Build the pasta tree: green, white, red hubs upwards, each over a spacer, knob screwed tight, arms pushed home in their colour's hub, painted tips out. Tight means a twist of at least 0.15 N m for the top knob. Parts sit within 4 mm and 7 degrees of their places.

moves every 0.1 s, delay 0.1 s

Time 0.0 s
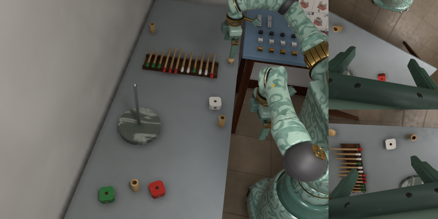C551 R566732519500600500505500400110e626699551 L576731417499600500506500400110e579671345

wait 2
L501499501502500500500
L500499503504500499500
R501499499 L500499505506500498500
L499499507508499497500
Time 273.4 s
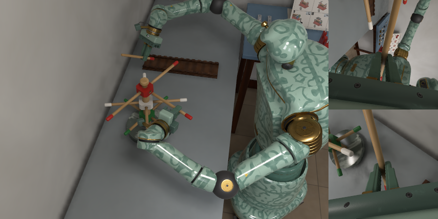C551 R469765540462581456432508573011e559720585 L510747448548526584517404520011e547750370

R484478475509467529500
R484478476510468529500
R484478476511469530500
R485478476512471531500
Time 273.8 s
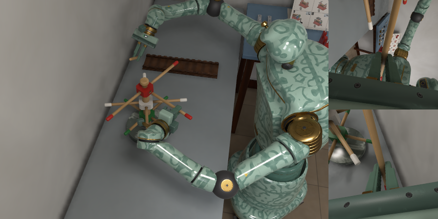C551 R461755529453570446412464529011e555722582 L510747448548526584517404520011e546750370

R485477476513472532500
R485478477513473533500
R484479476513475533500e490502489
R484483477512480529500
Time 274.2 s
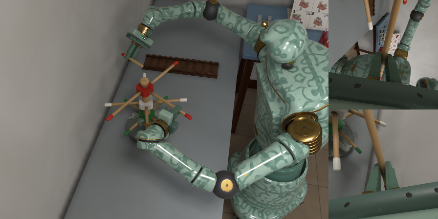C551 R454746518446558438437424483011e551723578 L510747448548526584517404520011e546750370

R485489478510485523500
R486499480506491514500
R487507482503496506500
R487510483
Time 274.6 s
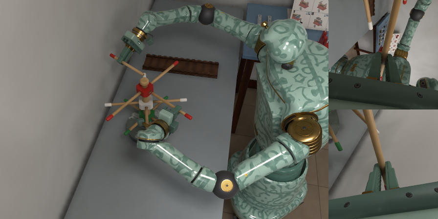C551 R447743509443550435466414463011e545725571 L510747448548526584517404520011e546750370

R488510485500500501500
R491508489
R495505493
R498501497
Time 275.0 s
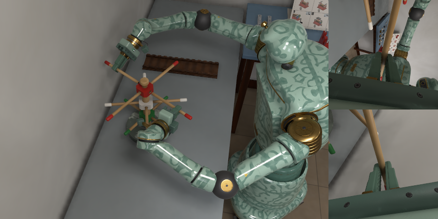C551 R442747503443550434468413462011e541727564 L510747448548526584517404520011e546750370

hold
hold
hold
R502499499 L500499501
R504499497 L498499502
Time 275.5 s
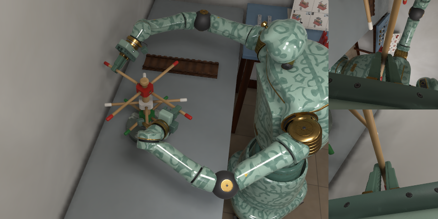C551 R442748503443550435467413462011e540727563 L510747448548526584517404520011e546750370

R505499496 L497500503
R506500495 L496500504
R507500495 L495499505
R506499496 L496499504
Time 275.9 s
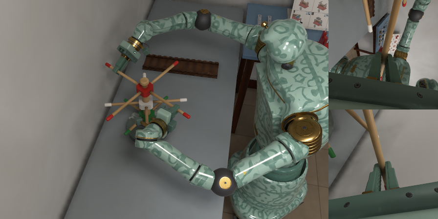C551 R444748500443550435467413462011e541727564 L508747449548526584517404520011e545749372

R505498497 L498499503
R504499497 L498500502
hold
hold
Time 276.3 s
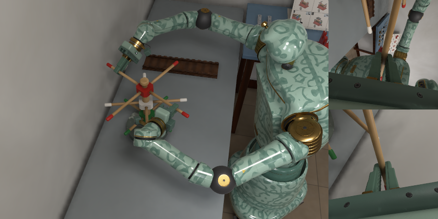C551 R445748500442550435467413462011e541727565 L507747450549526583517404520011e544749374

R501499499 L500500501
R499500500 L501500500
R498499501 L502500500
R499499502
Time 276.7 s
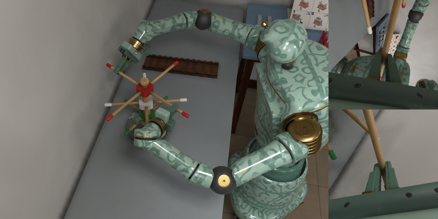C551 R444748500443550434467413462011e541727565 L507747450548526584517404520011e544749374

L501499499
hold
R499499503500500500515 L501499499500500500515
hold
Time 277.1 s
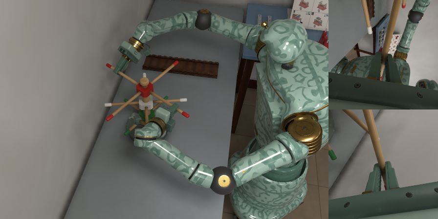C551 R444748500444550434467413462011e541727564 L507747450548526584517404520013e545749374

hold
hold
hold
R504497503
R507494507 L500499498
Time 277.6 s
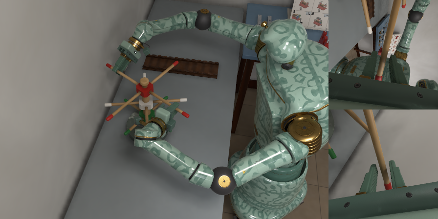C551 R444748500443550434467413462026e541727564 L507747450548526584517404520026e545749373

R513488515499501500500 L499498496
R518483520498503497540 L497497494
R516485519493507491540 L496496492
R512489514486512484540 L495496489
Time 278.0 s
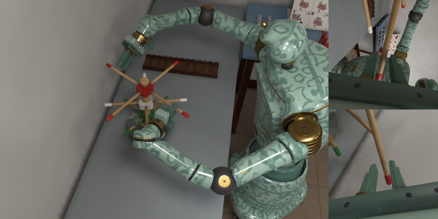C551 R449743506443550435465413464027e546725571 L506746448548526584517404520026e545748373

R506495507480517477540 L493495485
R501499501477520472540 L494494483500501500474
R499501499476522470513 L497492482
R499501499475522470500e500495499 L501492482500501500500
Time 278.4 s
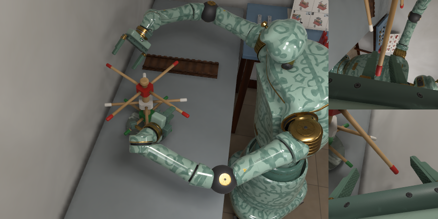C551 R452741510443550434434425501107e548724575 L504744442548526584517404520011e544744372

R499500500475522471500 L507493483500502499500
R500501500476523471500 L511495484499503499500
R500501499475523470500 L516499486499504500500
R499500499475522470500 L520502488500504499500
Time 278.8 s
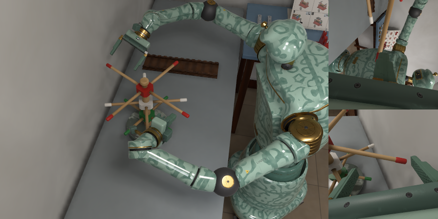C551 R451742510443550435418470549110e548722574 L506741434551526582517404520000e546742368

R499501500475522470500 L520504491500504499500
R499501499475523470500 L519505495499504499500
R500500500476523471500 L517507500499504499500
R500500500476522471500 L515507503500503500500
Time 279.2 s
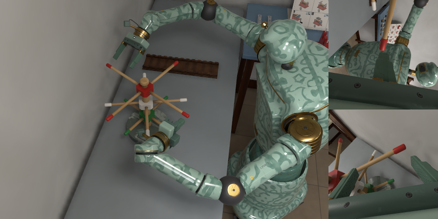C551 R451742510443550434440530574110e548721574 L514743430556526579517404520000e550745362

R499501500475522470500 L514505506500502500500
R499501499475523470500 L512503508499502500500
R499501499475523471500 L510501509
R500501500475522471500e500491498 L509501510500501500500
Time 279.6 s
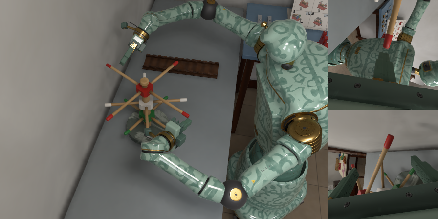C551 R450743509443550435490575565110e548719573 L520746433559527576518404520000e551748361

R500501500476522470500 L507501509
R499500500476522470500 L506501507
R499501499475522470500 L505502505
R499500499475523471500 L504501504
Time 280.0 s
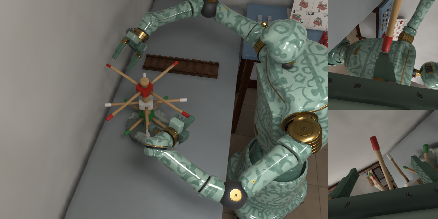C551 R449744509443550435545586526110e547716572 L523747437559527576518404520000e552750361

R500500500476523471500 L503500503
R500500500475522470500 L502500502
R499502500475522470500
R497503499477521472500
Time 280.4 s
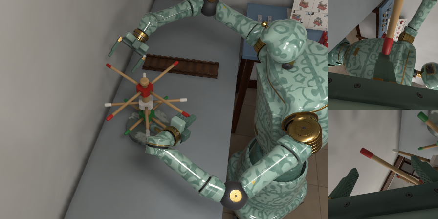C551 R449744509443550435578557474110e547713571 L524747438559527576518404520000e552751361

R495505496481517478500
R492508492486513483500
R488511489493507491500
R488512487498502497500
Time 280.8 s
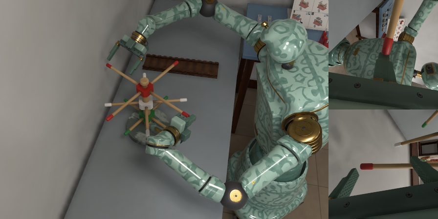C551 R446747507443550435580515441110e545713567 L524747438559527576518404520000e552751361

R491509489
R495504493
R499501497
hold
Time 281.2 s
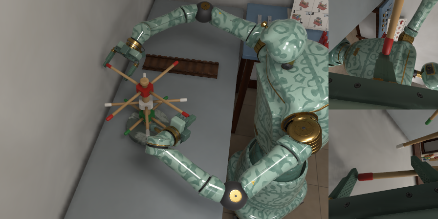C551 R442751503443550435579511440110e541716562 L524747438559527576518404520000e552751361

hold
R502499498 L499500502
R505499495 L497500504
R507500493 L495500505
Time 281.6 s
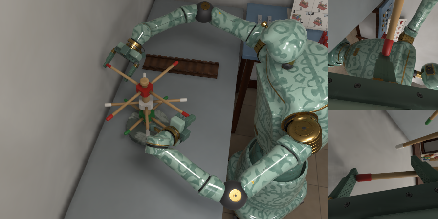C551 R442751502443550435579512440110e541716562 L523747438559527576518404520000e552751362

R509500490 L495500505
R510501488 L494500506
R511501489 L493500506
R510500490 L493500506
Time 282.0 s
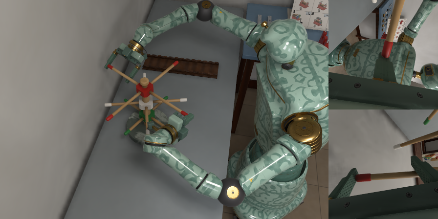C551 R444751500442550436578512439110e542714562 L522747440560526575517404520000e550750364

R509500490 L494500506
R510501489 L495500505
R511501488 L496500503
hold
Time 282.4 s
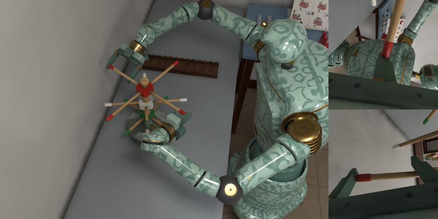C551 R445751499441550437577512437110e542713563 L520747441561526575517403520000e549749366

hold
R510500487
R509500487 L496499503
R505499494500496500500 L499499501
R502499501 L502499500
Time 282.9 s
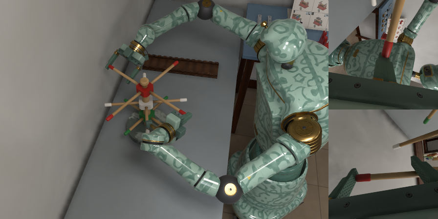C551 R444751499441550436577512437110e542713563 L520747441561526575517404520000e549749366

R500498506 L504499498
R499495511 L506499495500499500540
R502490519 L510499491500499500540
R507485526 L515500486500500500540
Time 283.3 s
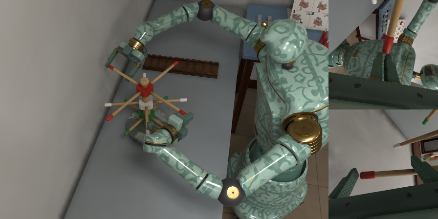C551 R444750503443550435579512440110e542714564 L522747439559527576517404520021e550750364

R511476528 L521499481500500500518
R512468525 L524499476
R511457512 L526499474
R509450498 L527500474
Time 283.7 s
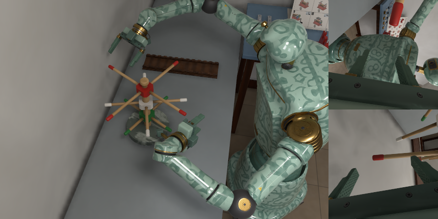C551 R449738514443549435579512440110e548710571 L531747430559527576517404520055e558752354

R504449488 L524500476
R497455485 L518499481
R492468488 L512499488
R492481492 L508500493
